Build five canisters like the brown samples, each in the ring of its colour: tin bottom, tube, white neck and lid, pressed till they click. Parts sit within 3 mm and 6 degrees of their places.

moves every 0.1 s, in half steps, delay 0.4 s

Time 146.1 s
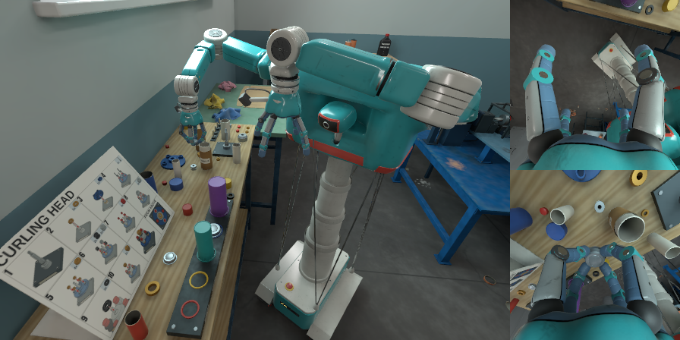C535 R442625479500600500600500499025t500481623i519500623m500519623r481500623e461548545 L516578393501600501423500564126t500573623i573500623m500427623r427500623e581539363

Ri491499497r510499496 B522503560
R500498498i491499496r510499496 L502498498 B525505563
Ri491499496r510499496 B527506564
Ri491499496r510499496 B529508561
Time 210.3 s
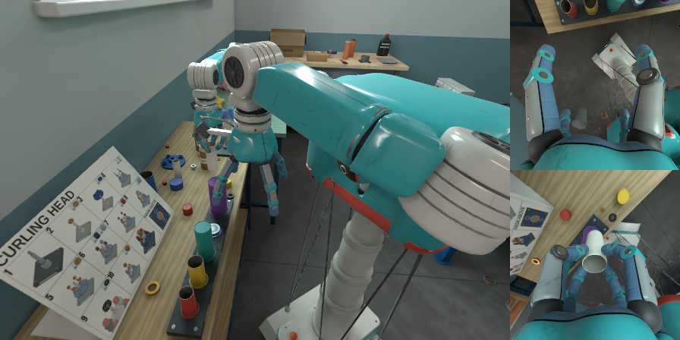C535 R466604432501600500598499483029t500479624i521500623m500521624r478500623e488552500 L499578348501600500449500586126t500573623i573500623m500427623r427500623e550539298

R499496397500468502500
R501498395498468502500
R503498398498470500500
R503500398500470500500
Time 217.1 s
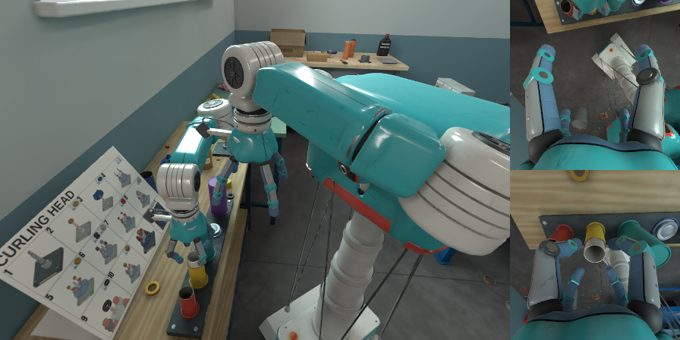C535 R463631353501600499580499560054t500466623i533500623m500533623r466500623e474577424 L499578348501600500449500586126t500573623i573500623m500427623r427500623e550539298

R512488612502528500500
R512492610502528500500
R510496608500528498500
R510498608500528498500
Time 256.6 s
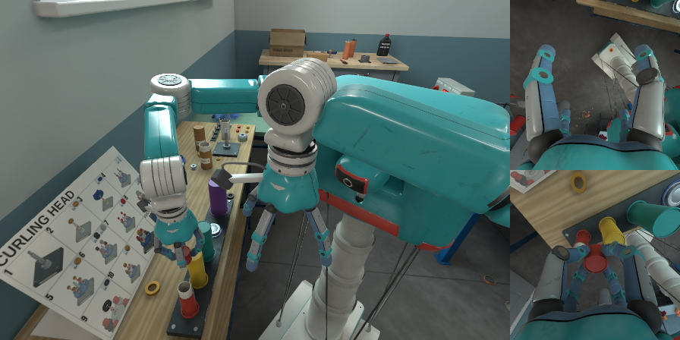C535 R460624342501600501596499528027t500481623i521500623m500521623r480500623e448558411 L510578320501600501425500566126t500573623i573500623m500427623r427500623e575539289

R502506502
R500502502
hold
hold
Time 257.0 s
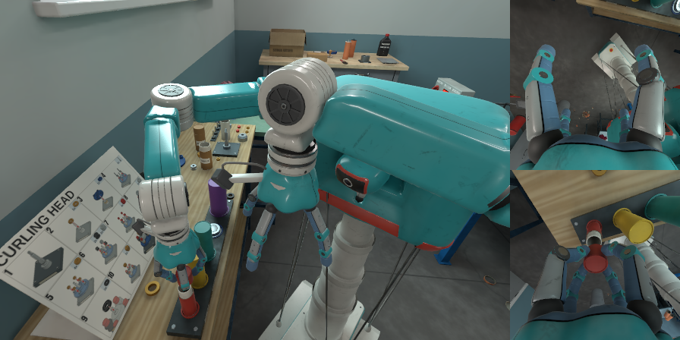C535 R462627333500600501593500536027t500481623i521500623m500521623r480500623e451561402 L510578320501600501425500566126t500573623i573500623m500427623r427500623e575539289

R502496502
hold
hold
hold
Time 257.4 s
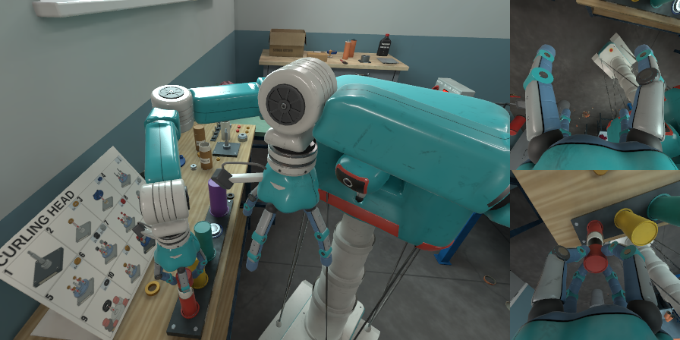C535 R462628333500600500593500536027t500481623i521500623m500521623r480500623e451562402 L510578320501600501425500566126t500573623i573500623m500427623r427500623e575539289

R496502503
R491508505
R493512505
R498512504
R500512502
R502510500
R502508500
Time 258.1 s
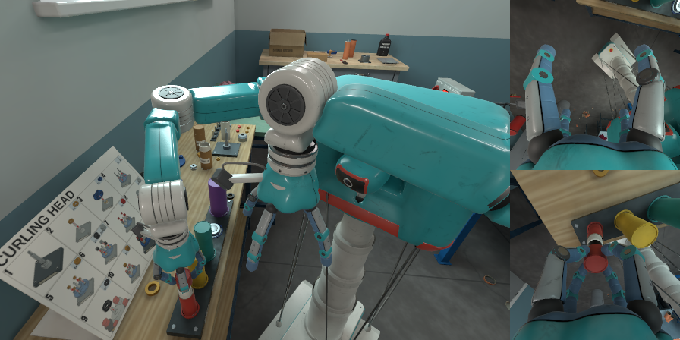C535 R461629333500600500593500536027t500481623i521500623m500521623r480500623e450562403 L510578320501600501425500566126t500573623i573500623m500427623r427500623e575539289

R502508502
R502506502
R502504502
R502502500
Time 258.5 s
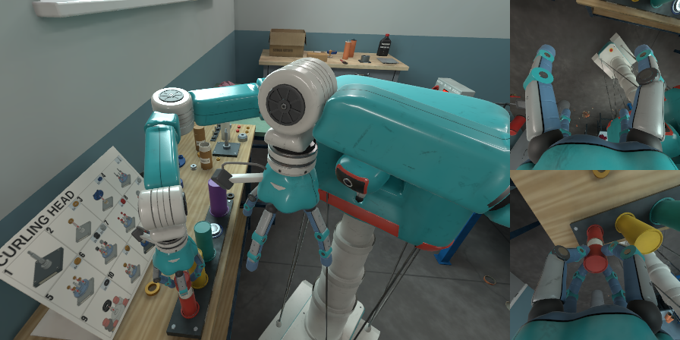C535 R460632333500600500593500536027t500481623i521500623m500521623r480500623e450564403 L510578320501600501425500566126t500573623i573500623m500427623r427500623e575539289

hold
hold
hold
R502504502
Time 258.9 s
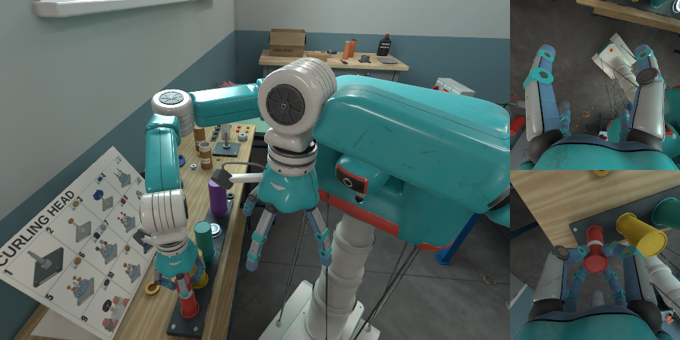C535 R460634333500600500593500536027t500481623i521500623m500521623r480500623e450565403 L510578320501600501425500566126t500573623i573500623m500427623r427500623e575539289

R500510502
R500512502
R502510500
R502510500
R502508502
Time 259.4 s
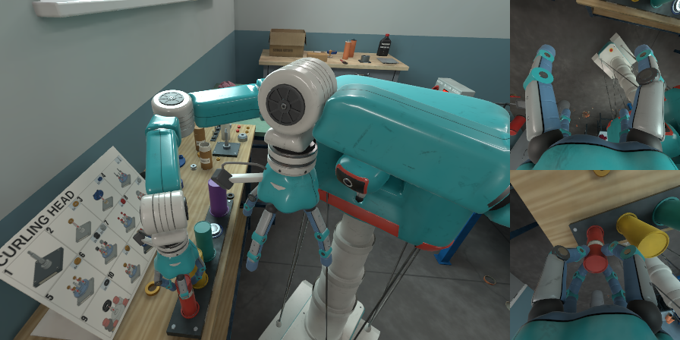C535 R460634333500600500593500536027t500481623i521500623m500521623r480500623e450565402 L510578320501600501425500566126t500573623i573500623m500427623r427500623e575539289

R500508502
R500510502
R502512502500500498500
R500512502
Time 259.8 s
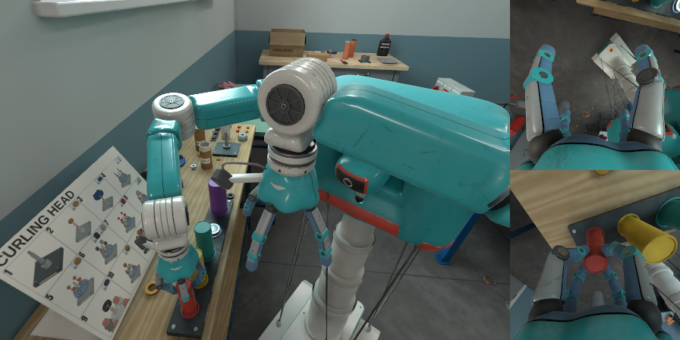C535 R460638333500600500593500536027t500481623i521500623m500521623r480500623e451567402 L510578320501600501425500566126t500573623i573500623m500427623r427500623e575539289

R500512502i479501489m501477488r521501489
hold
hold
R502504502t500512494i484501493m501483492r516501492
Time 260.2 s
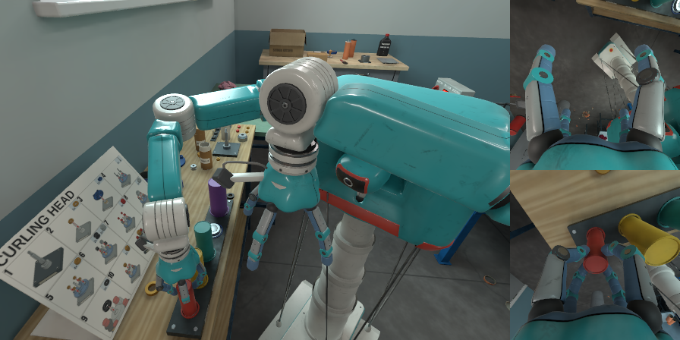C535 R461639333500600500593500536027t500481623i521500623m500521623r480500623e451568402 L511578320500600501425500566126t500573623i573500623m500427623r427500623e575539289

R502500502500500500500t500504498i494500498m500494498r506500498
R500498502t500499500i501500500m500501500r499500500
R500496502t500498500i502500500m500502500r498500500
Rt500497500i503500500m500503500r497500500
Rt500496500i504500500m500504500r497500500
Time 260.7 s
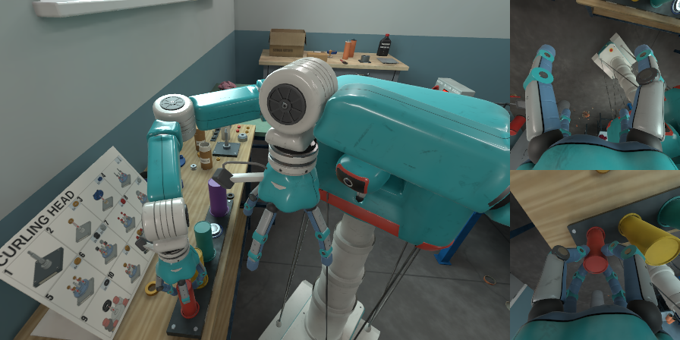C535 R461639333501600500593499536028t500480623i521500622m500522623r480500623e451568402 L511578320501600501425500566126t500573623i573500623m500427623r427500623e575539289

Rt500488500i511500500m500510500r489500500
Rt500490500i509500501m500508500r490500500
Ri506500500
hold
Rt500497500i503500500m500503500r497500500
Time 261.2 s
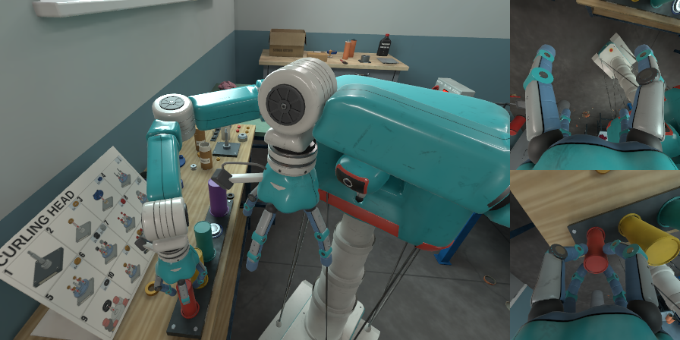C535 R460638333501600500593499536035t500476624i525500623m500525624r476500623e451567402 L510578320501600501425500566126t500573623i573500623m500427623r427500623e575539289

R502492500t500495500i506500500m500506500r494500500
R502484502
R502470502
R503458506
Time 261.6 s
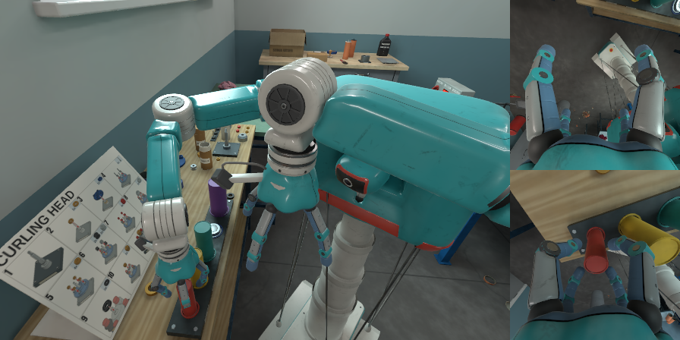C535 R460638333501600500593499536053t500467624i533500623m500533624r467500623e451567402 L510578320501600501425500566126t500573623i573500623m500427623r427500623e575539289

R507448521500504500500
R509442543500508500500
R513450572500514500500
R514466595500518500500
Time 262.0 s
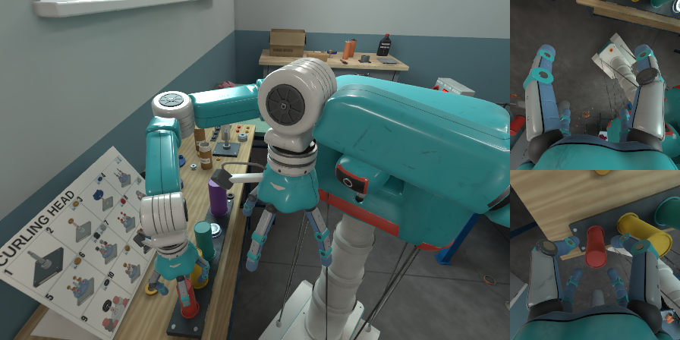C535 R460634333501600500593499536063t500462624i538500623m500538624r462500623e450566403 L510578320501600501425500566126t500573623i573500623m500427623r427500623e575539289

R513482606500520500500e484472595
R508490608502522500500
R503496607502524498500
R498498609500524498500
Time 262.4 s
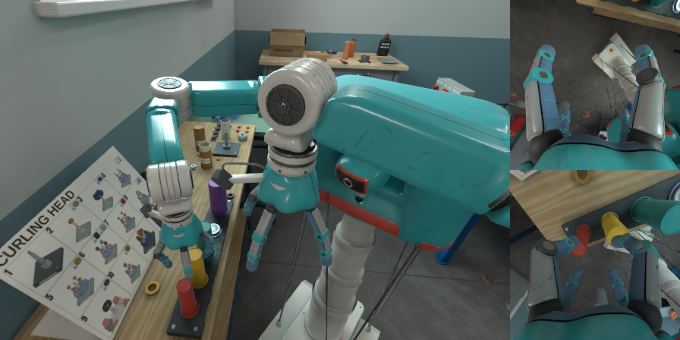C535 R463624344500600499596500529063t500462624i539500623m500539624r461500623e448559412 L510578320501600501425500566126t500573623i573500623m500427623r427500623e575539289

R490498610500524500500
R484498607500524500500
R479498604500524498500
R471498603502526498500
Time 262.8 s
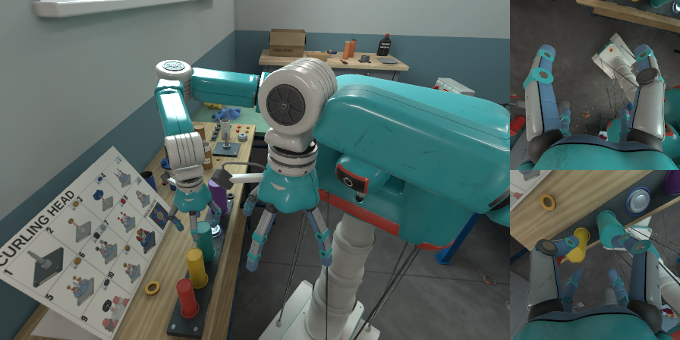C535 R464622368500600500599500512063t500462624i539500623m500539624r461500623e445554433 L510578320501600501425500566126t500573623i573500623m500427623r427500623e575539289

R461498600502526500500
R455500599500526500500
R450498594500526500500
R442498589500526500500
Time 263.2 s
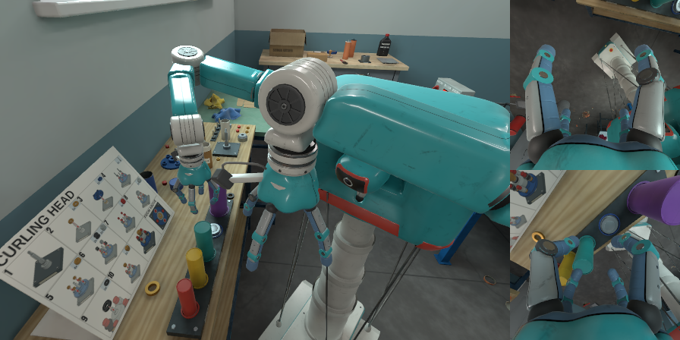C535 R461622388501600499600499496063t500462624i539500623m500539624r461500623e450549457 L510578320501600501425500566126t500573623i573500623m500427623r427500623e575539289

R433498582500526500500
R428498577500526500500
R422500575500524500500
R418502570500524500500
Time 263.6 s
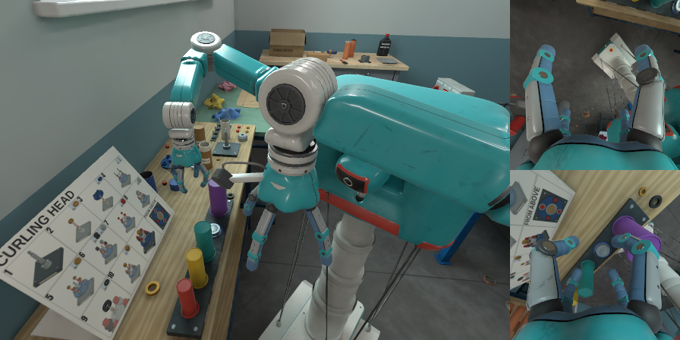C535 R450622412500600500597500474063t500462624i539500623m500539624r461500623e462543476 L510578320501600501425500566126t500573623i573500623m500427623r427500623e575539289

R415502564502524500500
R412506559502522500500
R409510553500522502500
R409514549500522502500
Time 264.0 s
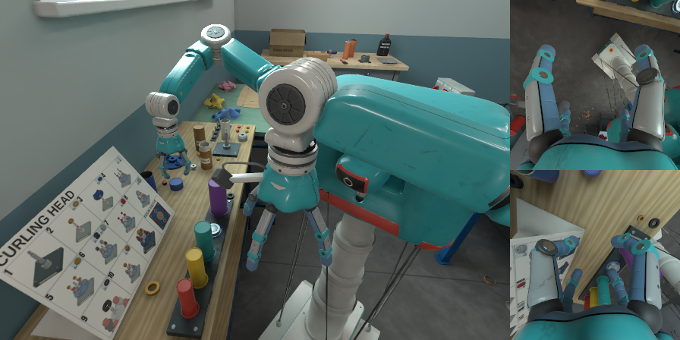C535 R436623427501600499591499459063t500462624i539500623m500539624r461500623e470539483 L510578320501600501425500566126t500573623i573500623m500427623r427500623e575539289

R420520540500518502500
R435526532500514500500
R455528520500510500500
R474526511
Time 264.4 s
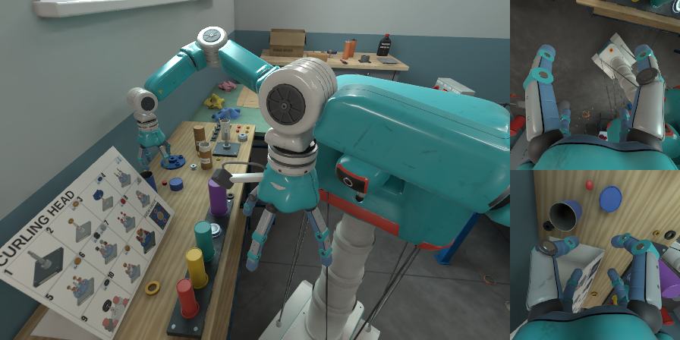C535 R415625441500600500581500442063t500462624i539500623m500539624r461500623e468540482 L510578320501600501425500566126t500573623i573500623m500427623r427500623e575539289

R489520505502502502500
R498514502
R500506502
R502502502
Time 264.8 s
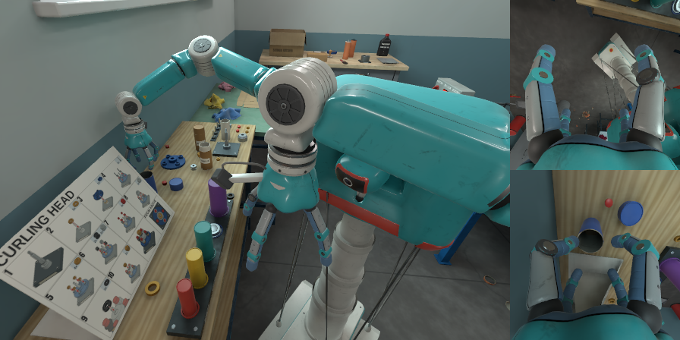C535 R402631447501600500575499434063t500462624i539500623m500539624r461500623e461546477 L510578320501600501425500566126t500573623i573500623m500427623r427500623e575539289

hold
hold
hold
R500512500
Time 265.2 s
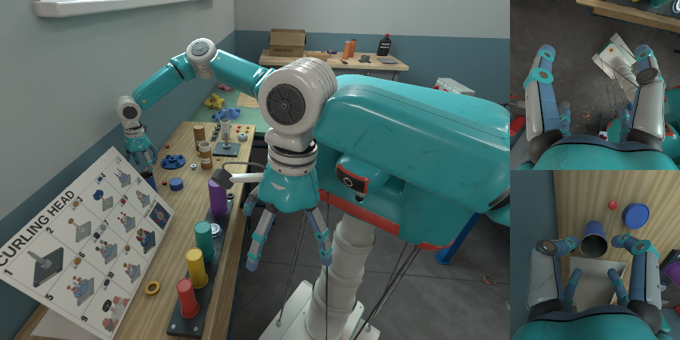C535 R401634448500600500575500434063t500462624i539500623m500539624r461500623e460548475 L510578320501600501425500566126t500573623i573500623m500427623r427500623e575539289

R498530502
R498544502
R498548500
R500540500
R500528502
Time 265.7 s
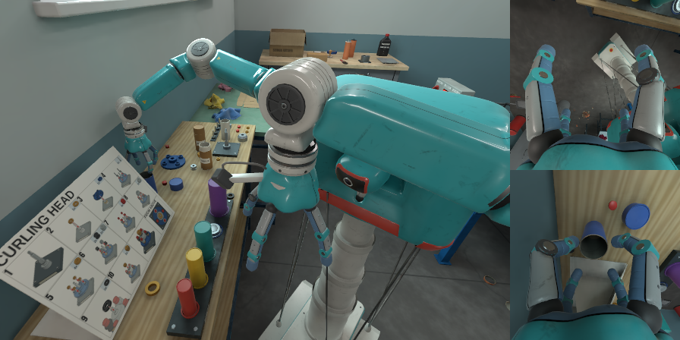C535 R401635448500600500575500434063t500462624i539500623m500539624r461500623e459549475 L510578320501600501425500566126t500573623i573500623m500427623r427500623e575539289

R502518500
R502510500
hold
hold
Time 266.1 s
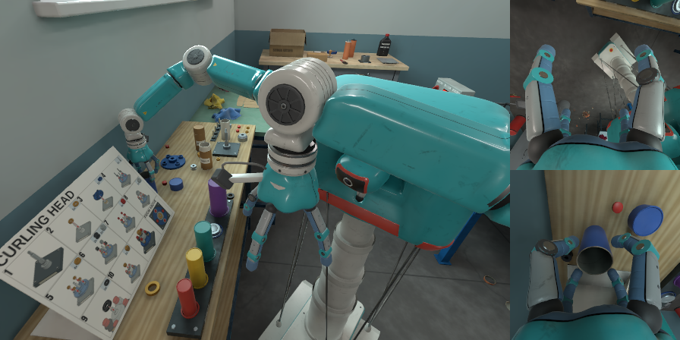C535 R401644448500600500575500434063t500462624i539500623m500539624r461500623e457553472 L510578320501600501425500566126t500573623i573500623m500427623r427500623e575539289

hold
Rt500509500i492500500m500491500r509500500
Rt500513500i488500500m500487500r512500500
Ri488500500r512500500
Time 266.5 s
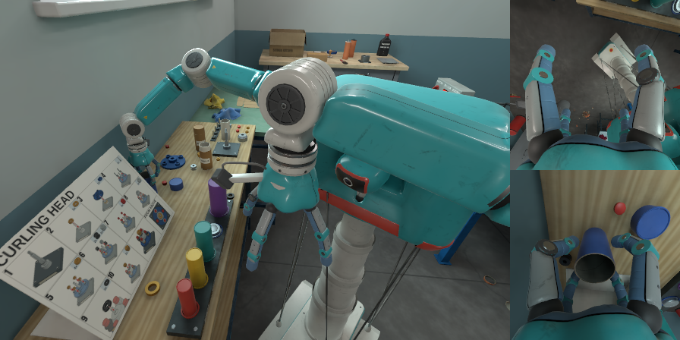C535 R401648448500600500575500434063t500462624i539500623m500539624r461500623e456555472 L510578320501600501425500566126t500573623i573500623m500427623r427500623e575539289

Rt500504499i495500500m500497499r506500499
Rt500506498i494500498m500491497r507500498
Rt500514495i484500494m500480493r518500493
Rt500520491i474500488m500471487r527500487
Rt500522490i472500487m500469485r529500486
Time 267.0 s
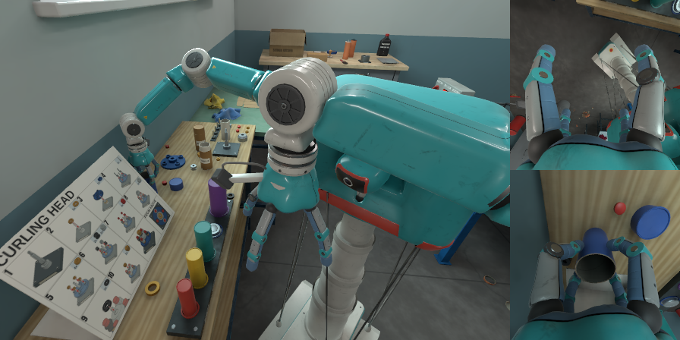C535 R401648448500600500575500434048t500470624i531500624m500532624r469500624e456555472 L510578320501600501425500566126t500573623i573500623m500427623r427500623e575539289

Rm500470486
Rt500520491r528500487
hold
hold
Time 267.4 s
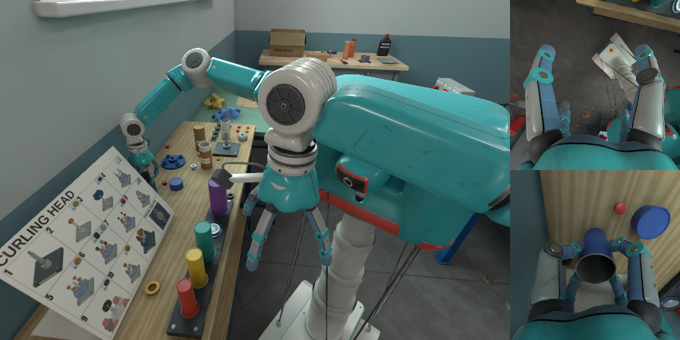C535 R401648448500600500575500434045t500472623i530500623m500530623r470500623e456555472 L510578320501600501425500566126t500573623i573500623m500427623r427500623e575539289

R502482500
R506466501
R514450500500496500500
R527440497500492500500
R547434492500486500500
R568436485498480500500
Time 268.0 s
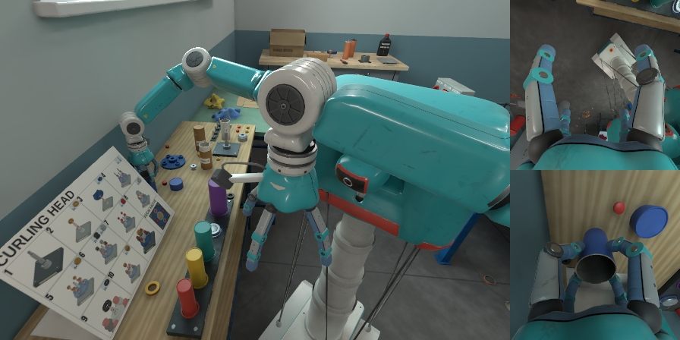C535 R401647448500600500575500434044t500472623i530500623m500530623r471500623e456554472 L510578320501600501425500566126t500573623i573500623m500427623r427500623e575539289

R580446476498474500500
R583460466500472500500
R580472456500470500500
R575482449500468498500
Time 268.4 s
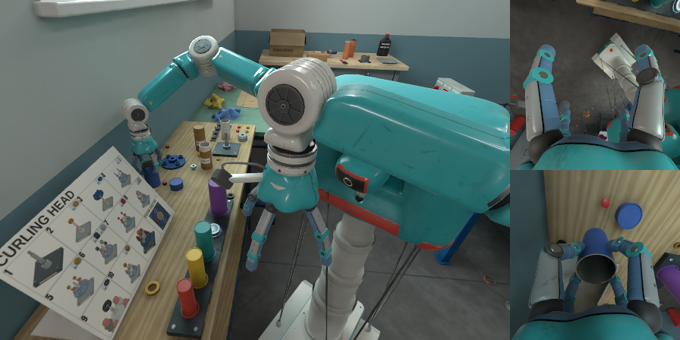C535 R407635447500600500579500439044t500472623i530500623m500530623r471500623e462546477 L510578320501600501425500566126t500573623i573500623m500427623r427500623e575539289

R564490440500466498500
R553494432500466500500
R542496425500468500500
R533498417498468500500
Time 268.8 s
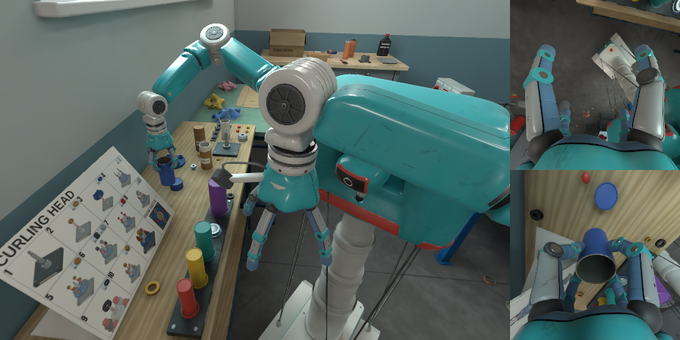C535 R426626438499600500591501459044t500472623i530500623m500530623r471500623e470539483 L510578320501600501425500566126t500573623i573500623m500427623r427500623e575539289

R524498410498468500500
R514496407500468500500
R503496414500472500500e453534440
R497496425500476500500
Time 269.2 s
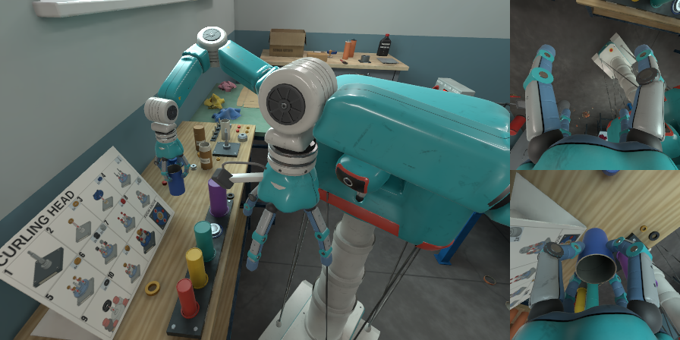C535 R435625424500600500598500480044t500472623i530500623m500530623r471500623e467540481 L510578320501600501425500566126t500573623i573500623m500427623r427500623e575539289

R495496443500484500500
R497498461500490500500
R498498482
R501496496498498500500
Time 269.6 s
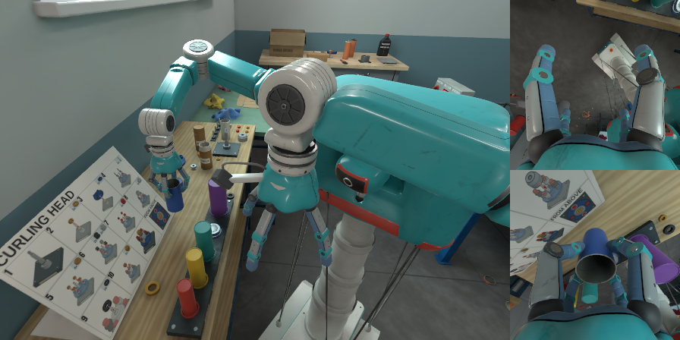C535 R438625405500600500600500503044t500472623i530500623m500530623r471500623e457548470 L510578320501600501425500566126t500573623i573500623m500427623r427500623e575539289

hold
hold
hold
hold
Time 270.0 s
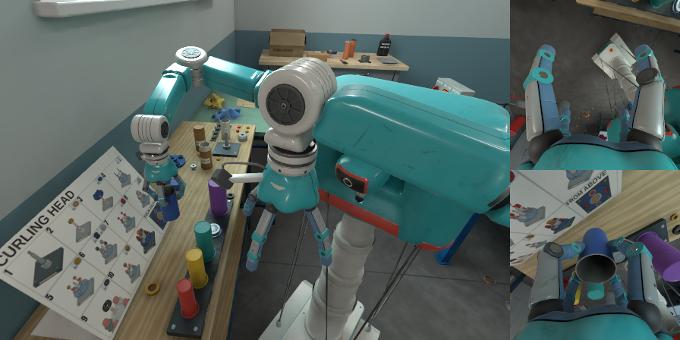C535 R437625395500600500599500512044t500472623i530500623m500530623r471500623e452551463 L510578320501600501425500566126t500573623i573500623m500427623r427500623e575539289

B498500495
B494500481
R501498504 B490500463
R503496508 L503496508 B487499453
B487498454
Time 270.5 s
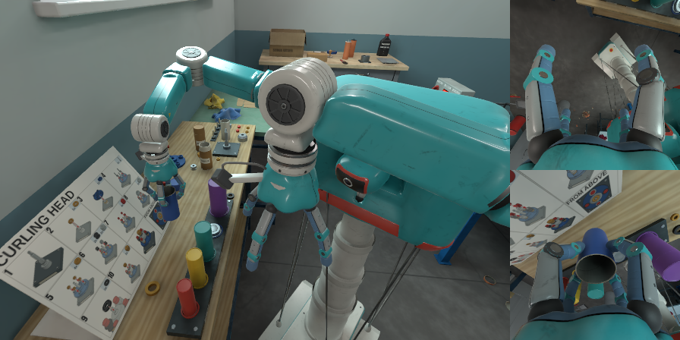C535 R437625395500600499599500512044t500472623i530500623m500530623r471500623e452551463 L510578320501600501425500566126t500573623i573500623m500427623r427500623e575539289

B491496463
R498500498502500500500 B495495476
R498500498 B495495478
B491495467
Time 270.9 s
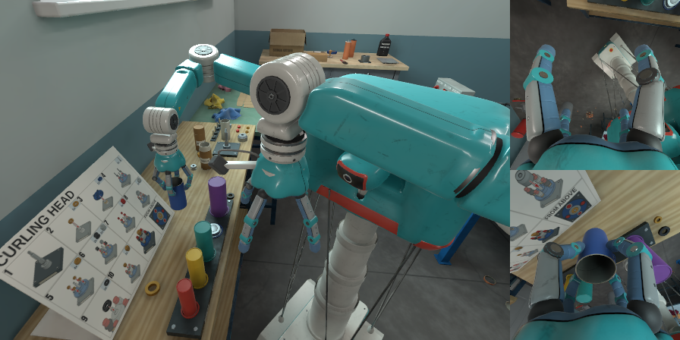C535 R440625407500600499600500505044t500472623i530500623m500530623r471500623e462551476 L508578327501600501429500570126t500573623i573500623m500427623r427500623e570539293

B487494451
Ri472501487r528501487 B486494441
Ri472501486r528501487 B488492440
R496500499i472501486r528501487 B492491452
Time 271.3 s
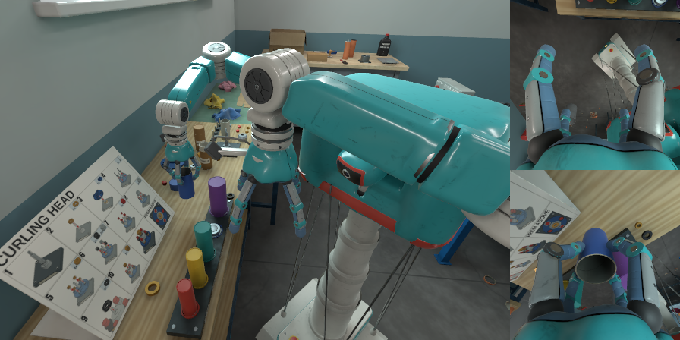C535 R444626421500600500600500497044t500472623i530500623m500530623r471500623e470551486 L505578335501600501435500576126t500573623i573500623m500427623r427500623e565539296

Ri472501487r528501487
Ri473501487r528501487
R501496494i473501487r528501487 L502496496
Ri472501487r528501487
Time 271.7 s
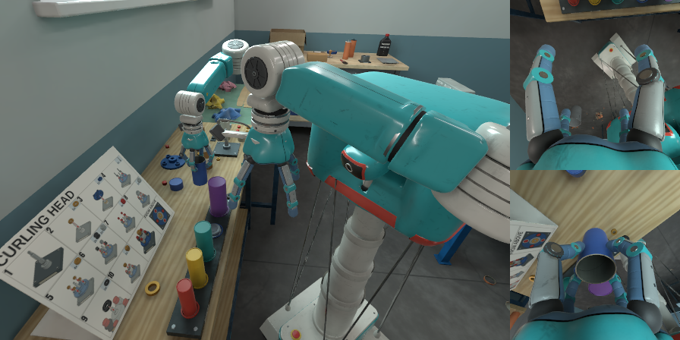C535 R454625440500600500599500486044t500472623i530500623m500530623r471500623e485551501 L505577348500600500444500583126t500573623i573500623m500427623r427500623e559539302

Ri472501487r528501487 L504496502
R502498502i472501487r528501487
Ri472501487r528501487
Ri472501487r528501487
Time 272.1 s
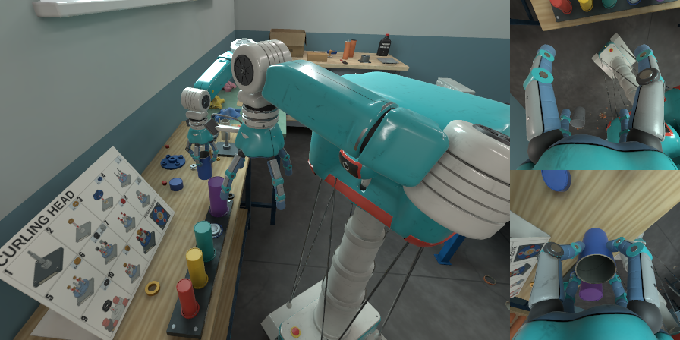C535 R456625447500600500598500481044t500472623i529500623m500530623r471500623e491551506 L502578352501600500448500586126t500573623i573500623m500427623r427500623e554539303

Ri472501487r528501487
Ri472501487r528501487
R499498496500498500500i472501487r528501487 B500500500
R490498485500494500500i472501487r528502487
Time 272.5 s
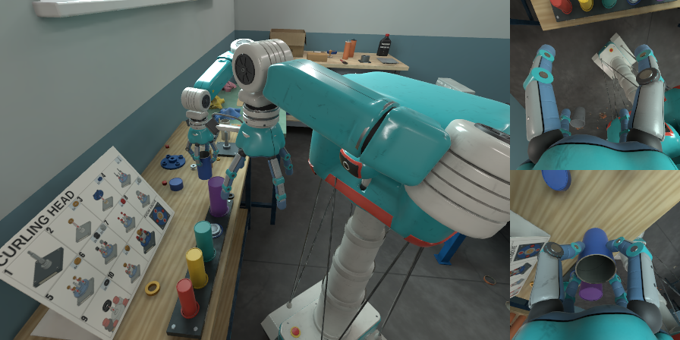C535 R456625446500600500598500481044t500472623i529500623m500530623r471500623e491551506 L502578352501600500448500586126t500573623i573500623m500427623r427500623e554539303

R482496469500490500500i472502487r528502487
R476496455500482500500i472502487r528502487
R471496440500476502500i472502487r528502487
R471496428500472502500i472502487m501471486r528502487
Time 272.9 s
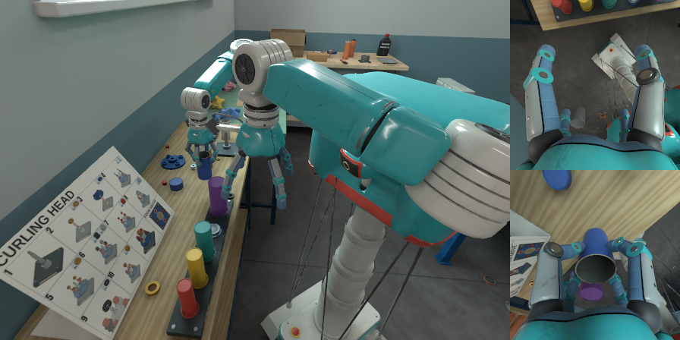C535 R456625446500600500598500481044t500472623i529500623m500530623r471500623e491551505 L502578352501600500448500586126t500573623i573500623m500427623r427500623e554539303

R476496422500468500500i472502487m501471486r528502487
R488496424500468500500i472502487r528502487
R501496428500468502500i472502487r528502488
R513496431500466502500i472502487r528502488
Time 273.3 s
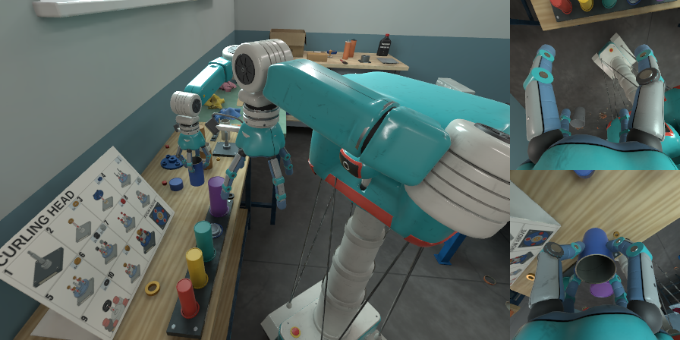C535 R450625437500600500600500493044t500472623i529500623m500530623r471500623e484555498 L502578352501600500448500586126t500573623i573500623m500427623r427500623e554539303

R524498435500466500500i472502487m501471487r528502488
R536500438500468500500i472502487m501471487r528502488
R550504442500468500500i472502487r528502487
R563508446500468500500i472502487r528502487e489506462
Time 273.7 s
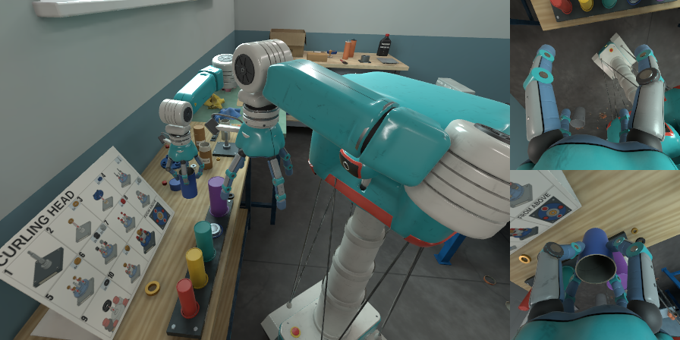C535 R447625418500600500598500520044t500472623i529500623m500530623r471500623e477560484 L502578352501600500448500586126t500573623i573500623m500427623r427500623e554539303

R569512452500470502500i472502487r528502487e492506467
R565520462498474500500i472502487r528502487e494512469
R554526473498480500500i472502487r528502487
R536526484500488500500i472502487m501471487r528502488
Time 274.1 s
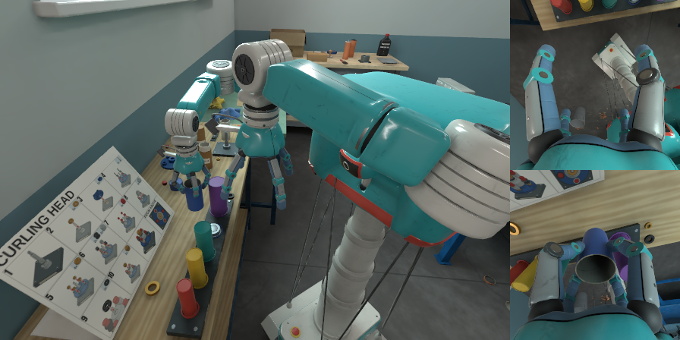C535 R454626406500600500591500541044t500472623i529500623m500530623r471500623e473562474 L502578352501600500448500586126t500573623i573500623m500427623r427500623e554539303

R521524495500494500500i472502487m501471487r528502488
R510518497i472502487m501471487r528502488
R504510501i472502487m501471487r528502487
R500504500i472502487m501471487r528502487
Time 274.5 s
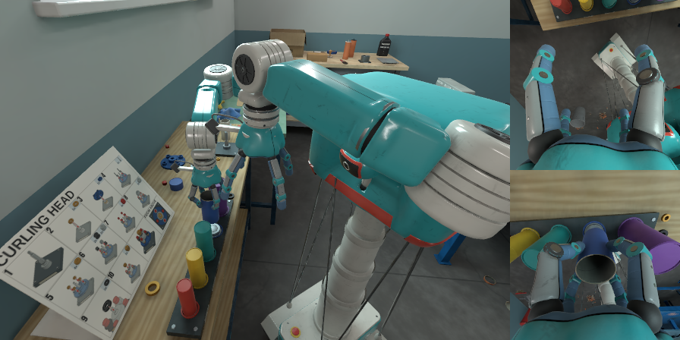C535 R468631396500600500581501559044t500472623i529500623m500530623r471500623e472564468 L502578352501600500448500586126t500573623i573500623m500427623r427500623e554539303

Ri472502487m501471487r528502487
Ri472502487m501471487r528502487
Ri472502487m501471487r528502487
Ri472502487m501471487r528502487
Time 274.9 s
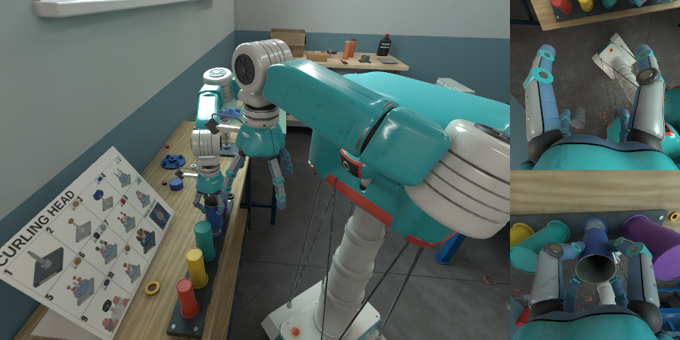C535 R469635396500600500580500560044t500472623i529500623m500530623r471500623e471567466 L502578352501600500448500586126t500573623i573500623m500427623r427500623e554539303

Ri472502487m501471487r528502487
R500500502502500498500i472502487m501471487r528502487
R492506503502500496500i472502487m501471487r528502487
R490512501502500496500i472502487m501471487r528502487
R494516501i472502487m501471487r528502487
R498514500i472502487m501471487r528502487
R500512500i472502487m501471487r528502487
